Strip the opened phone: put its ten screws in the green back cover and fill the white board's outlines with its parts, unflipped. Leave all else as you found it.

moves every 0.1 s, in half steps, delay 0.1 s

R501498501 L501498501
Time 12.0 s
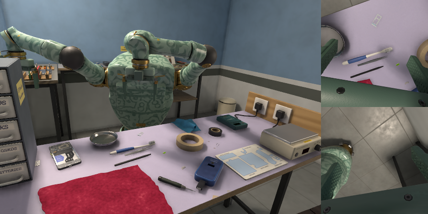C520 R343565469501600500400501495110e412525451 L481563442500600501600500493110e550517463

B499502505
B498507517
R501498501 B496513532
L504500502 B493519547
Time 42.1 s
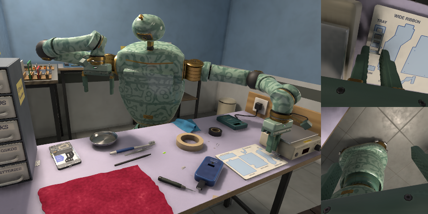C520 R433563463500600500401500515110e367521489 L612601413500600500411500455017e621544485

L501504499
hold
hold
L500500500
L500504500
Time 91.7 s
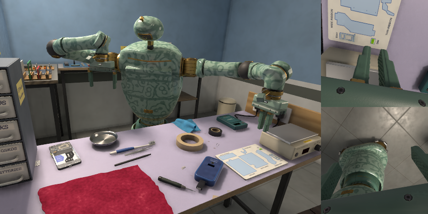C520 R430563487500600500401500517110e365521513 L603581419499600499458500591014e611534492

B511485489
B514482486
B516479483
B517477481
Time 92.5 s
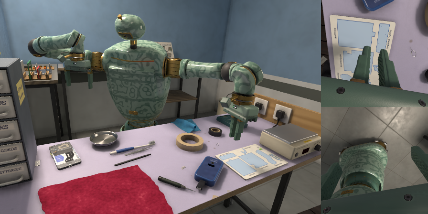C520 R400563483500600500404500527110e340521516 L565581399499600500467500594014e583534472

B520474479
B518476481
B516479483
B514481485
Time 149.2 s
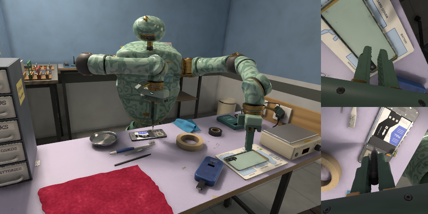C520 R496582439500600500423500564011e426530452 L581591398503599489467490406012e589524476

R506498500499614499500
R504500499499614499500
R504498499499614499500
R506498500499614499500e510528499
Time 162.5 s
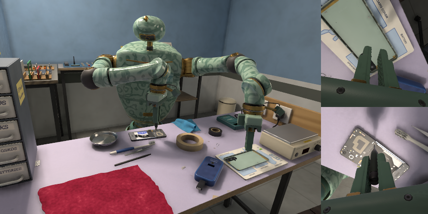C520 R499585438500600500467500406011e430544452 L581591398503599489467490406012e589524476

R500502500501428501500
R499502501501412501500
R499502501500400500500
R499502501501396501500
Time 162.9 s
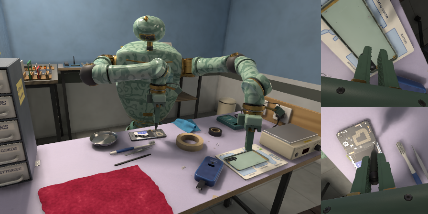C520 R499585438500600500525500403011e430541452 L581591398503599489467490406012e589524476

R500502503500396503500
R500502503500396503500
R499502501501394501500
R499502501501394501500
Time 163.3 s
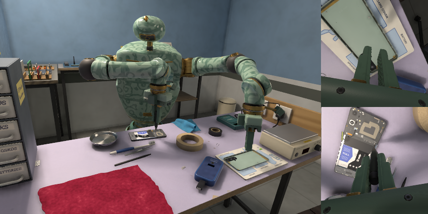C520 R499585438500600500586500449011e429535452 L581591398503599489467490406012e589524476

R499502501500394503500e501486501
R499504501500396503500
R499504501500396503500
R499504501500394503500
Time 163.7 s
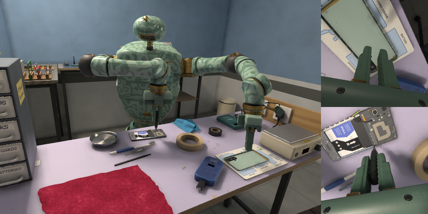C520 R499585438501600500597500526011e429531452 L581591398503599489467490406012e589524476

R499504501501394504500
R499504501501394504500
R497504503500394503500
R497504503501394501500
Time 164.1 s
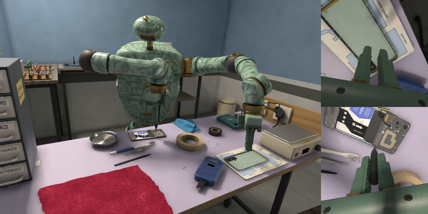C520 R500585438500600500549500587011e429527453 L581591398503599489467490406012e589524476

R496504501503396503500
R499504501501396504500
R499504501500394503500
R499504501500394503500
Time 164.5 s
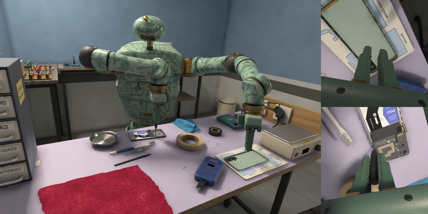C520 R500585438500600500472500596011e429523454 L581591398503599489467490406012e589524476

R497504500500396503500e501496501
R497504500500396503500
R497504500501394501500
R497504500500394503500
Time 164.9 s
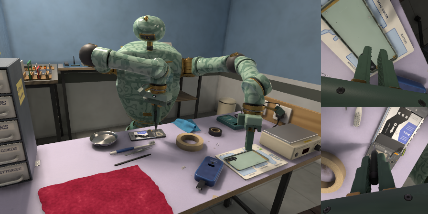C520 R499585438500600500412500547011e430521454 L581591398503599489467490406012e589524476

R497504500500396503500
R497504500500396503500
R497504500500402503500
R497504500500438503500
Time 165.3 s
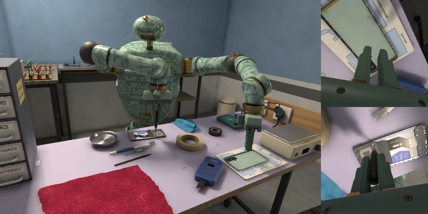C520 R499585438501600500404501471011e430519455 L581591398503599489467490406012e589524476

hold
hold
R499504501499500501500
hold
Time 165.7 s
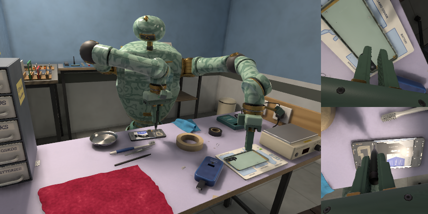C520 R499585438500600500411500454011e430518455 L581591398503599489467490406012e589524476

hold
R500498500
R500494500500502500500
R499490501500514500500
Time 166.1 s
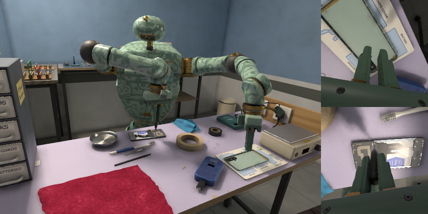C520 R499585438500600500411500454011e430518455 L581591398503599489467490406012e589524476

R500490503500532500500
R501492501500564500500
R501494501499594499500
R501496501499608499500
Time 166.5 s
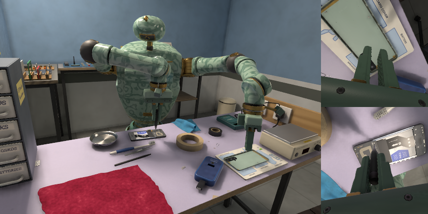C520 R499583438500600500401500489011e431518455 L581591398503599489467490406012e589524476

R499498501499612499500e496514496
R499500501499612499500
R500500500499610499500
R501498501499610499500
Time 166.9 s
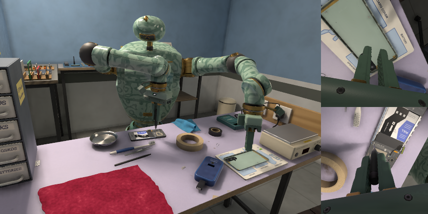C520 R499583438500600500425500567011e430520455 L581591398503599489467490406012e589524476

R501498501499612499500
R499498501499612499500
R499500501499610499500
R500498500499610499500
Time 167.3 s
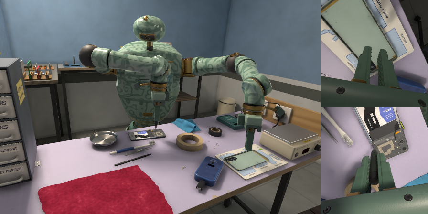C520 R499583438500600500500500600011e430522454 L581591398503599489467490406012e589524476

R501498501499612499500e499520496
R501500501499612499500
R499500501499612499500
R499498501499610499500
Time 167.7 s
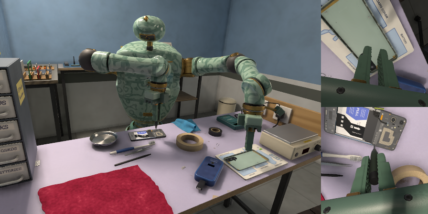C520 R500583438500600500575500566011e429526453 L581591398503599489467490406012e589524476

R500498500499610499500
R500498503500612500500
R500500503500612500500
R501498501499610499500
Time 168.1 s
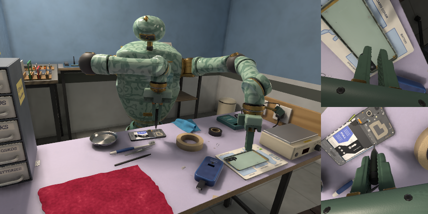C520 R499583438500600500599500488011e429529453 L581591398503599489467490406012e589524476

R499498501499610499500e500526497
R499498501499610499500
R500500503499612499500
R500498503499612499500
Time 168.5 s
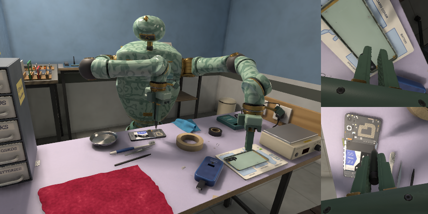C520 R499583438500600500557500418011e429534452 L581591398503599489467490406012e589524476

R501498501499610499500
R501500501501610499500
R500498503500604497500
R499498501499564499500
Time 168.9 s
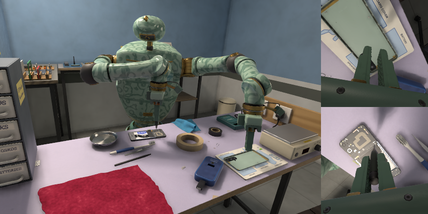C520 R499583438500600500477500403011e430539452 L581591398503599489467490406012e589524476

R499498501500522500500
hold
hold
R499506501
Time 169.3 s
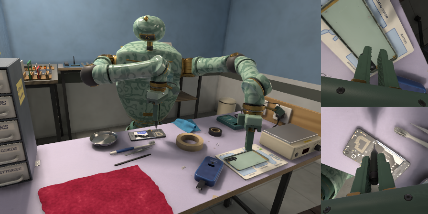C520 R499583438500600500459500409011e430541452 L581591398503599489467490406012e589524476

R497510500
R497510500
R499506501
hold
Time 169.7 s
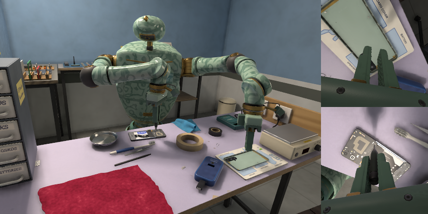C520 R499585438500600500459500409011e430542452 L581591398503599489467490406012e589524476

hold
hold
R499496501
R497494500
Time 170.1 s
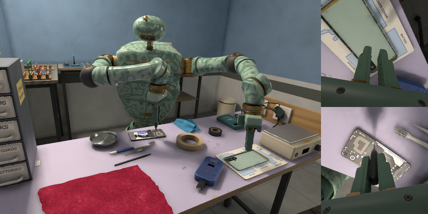C520 R499585438500600500459500409011e430543452 L581591398503599489467490406012e589524476

hold
hold
R501502501
R501504501
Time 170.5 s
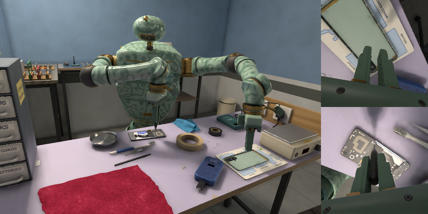C520 R499585438500600500459500409011e429542452 L581591398503599489467490406012e589524476

hold
hold
R499500501499484501500
R499502501499464501500
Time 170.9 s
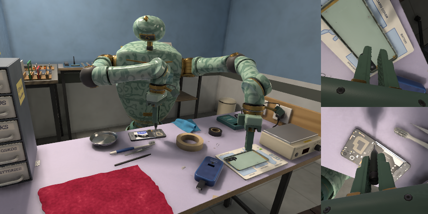C520 R499585438500600500461500408011e430543452 L581591398503599489467490406012e589524476

R499502501500444500500
R500502500501426501500
R500502500500412503500
R499502501500400503500e497486500
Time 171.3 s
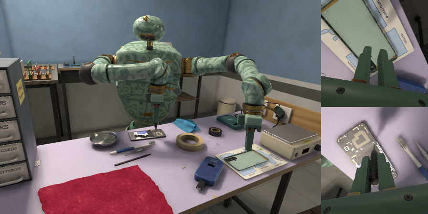C520 R499585438500600500507500400011e429540452 L581591398503599489467490406012e589524476

R499504501501394501500
R499504501501394501500
R499504501500394503500
R500504503500394503500
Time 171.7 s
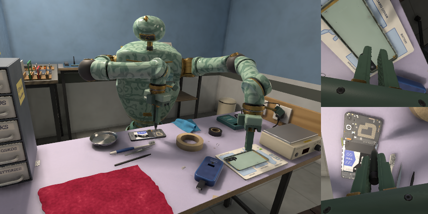C520 R499585438500600500575500434011e429536452 L581591398503599489467490406012e589524476

R499504501500394503500
R499504501501394501500
R499504501503394503500
R499504501501394504500
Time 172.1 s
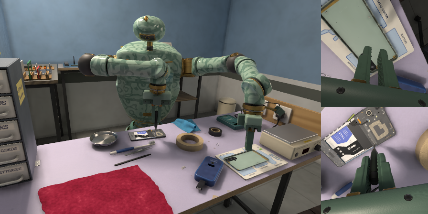C520 R499585438501600500600499508011e428531452 L581591398503599489467490406012e589524476

R497504503500394503500
R497504503501394501500
R499504501503394503500
R499504501501394504500
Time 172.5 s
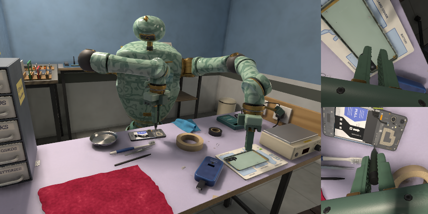C520 R499585438501600500564500577011e429527453 L581591398503599489467490406012e589524476

R497504503500394503500
R497504503500394503500e501494501
R497504503500394503500
R499504501503394503500
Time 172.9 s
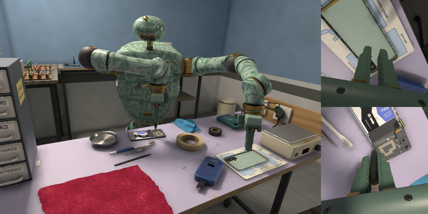C520 R499585438500600499489501599011e429524454 L581591398503599489467490406012e589524476

R497504500503394503500
R499504501500394503500
R497504503500394503500
R497504500500394503500
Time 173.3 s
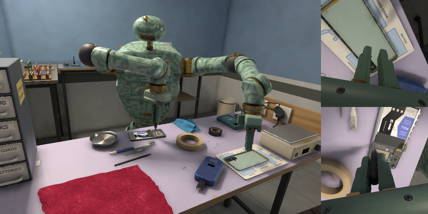C520 R499585438500600500421500562011e429521454 L581591398503599489467490406012e589524476

R497504500500394503500
R497504500500392503500
R497504500500394503500
R497504500500402503500
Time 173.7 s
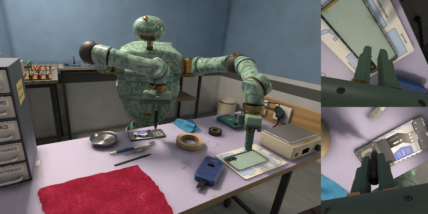C520 R499585438501600500401501486011e430519455 L581591398503599489467490406012e589524476

R499504501500438503500
R499504501500478503500
hold
hold
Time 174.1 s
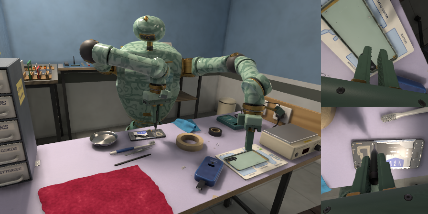C520 R499585438500600500413500451011e430517455 L581591398503599489467490406012e589524476

R500500500
R501494501500502500500
R501492501500514500500
R501490501500530500500
R501492501499564499500
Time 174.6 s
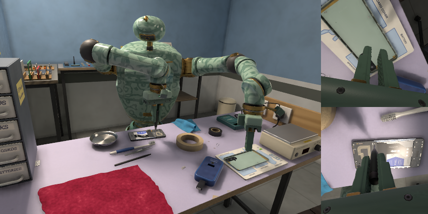C520 R499584438500600500411500455011e430517455 L581591398503599489467490406012e589524476

R499494501499596499500
R499496501499610499500e499512496
R501498501499610499500
R501500501499612499500
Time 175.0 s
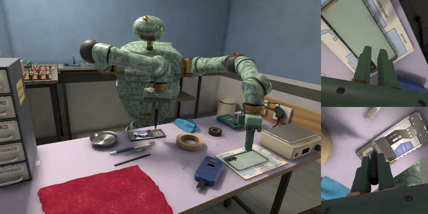C520 R499583438500600500401500517011e430518455 L581591398503599489467490406012e589524476

R499498501499612499500
R499498501499612499500
R500498500499612499500
R501498501499612499500
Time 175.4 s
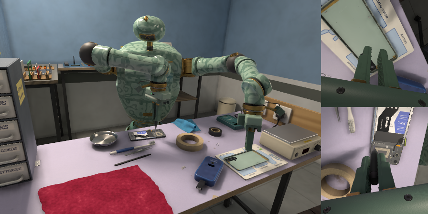C520 R499583438500600500447500585011e430520454 L581591398503599489467490406012e589524476

R501498501499612499500
R499500501499612499500
R500500500499612499500
R501498501499612499500e496520496
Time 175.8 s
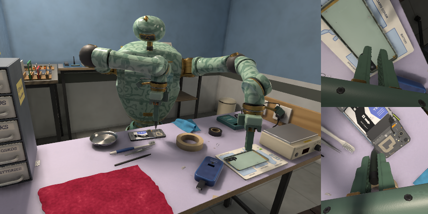C520 R499583438500600500529500596011e430522454 L581591398503599489467490406012e589524476

R501498501499612499500
R499500501499612499500
R499498501499610499500
R500498503499612499500
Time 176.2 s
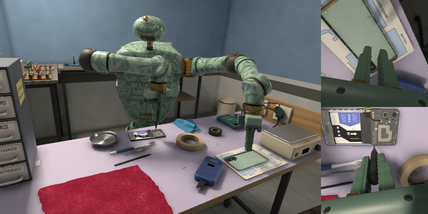C520 R499583438500600500591500541011e429526453 L581591398503599489467490406012e589524476

R501498501499612499500
R500500500499612499500
R499500501500612500500
R500498503500610500500e503526497
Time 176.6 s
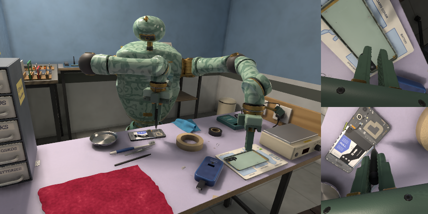C520 R499583438500600500591500459011e429530452 L581591398503599489467490406012e589524476

R500498503499612499500
R500500503499612499500
R499498501499612499500
R501498501499612499500
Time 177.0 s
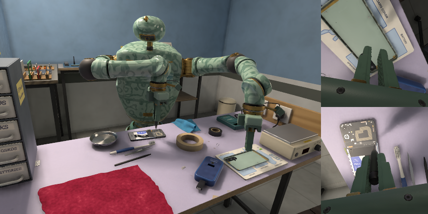C520 R499583438500600500530500404011e429535452 L581591398503599489467490406012e589524476

R501498501499604499500
R500500503499564499500
R499500501500522500500
hold
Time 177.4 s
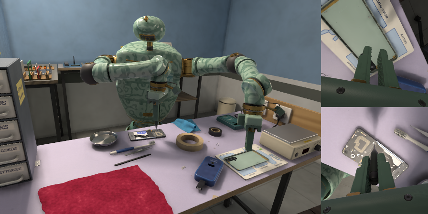C520 R499583438500600499461499408011e430540452 L581591398503599489467490406012e589524476

hold
R501504504
R501508504
R501510504
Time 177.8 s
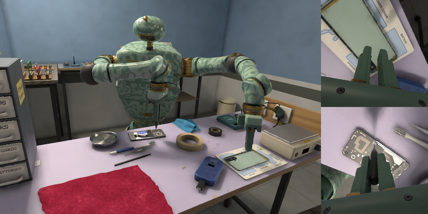C520 R499584438499600500460500408011e430540452 L581591398503599489467490406012e589524476

R500506503
hold
hold
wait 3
R499500501
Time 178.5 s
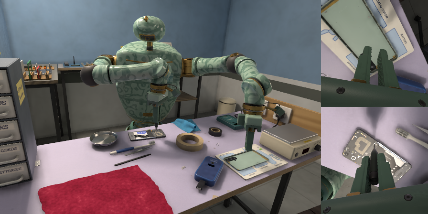C520 R500585438499600500460500408011e430541452 L581591398503599489467490406012e589524476

hold
hold
hold
R499496501
R499492501
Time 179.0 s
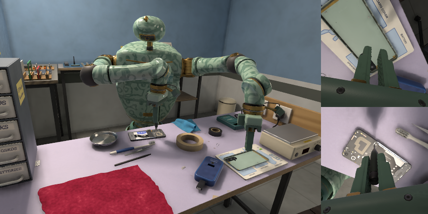C520 R499585438499600500460500408011e430541452 L581591398503599489467490406012e589524476

hold
R501498501
R501502501
R500504500
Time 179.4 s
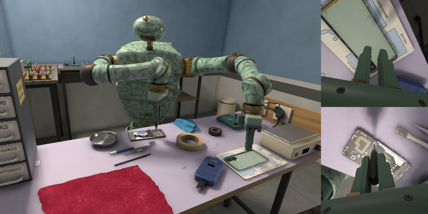C520 R499585438499600500460500408011e430541452 L581591398503599489467490406012e589524476

hold
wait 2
R500496503
R500494503
hold
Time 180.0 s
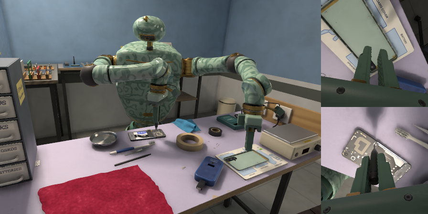C520 R499585438499600500460500408011e430541452 L581591398503599489467490406012e589524476

hold
R499502501
hold
R500502500
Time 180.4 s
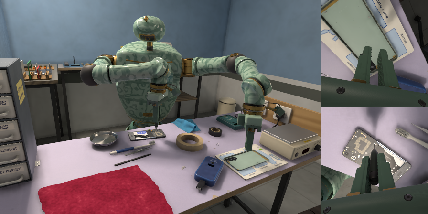C520 R499585438499600500460500408011e430541452 L581591398503599489467490406012e589524476

hold
hold
R500496503500502497500
R500494503
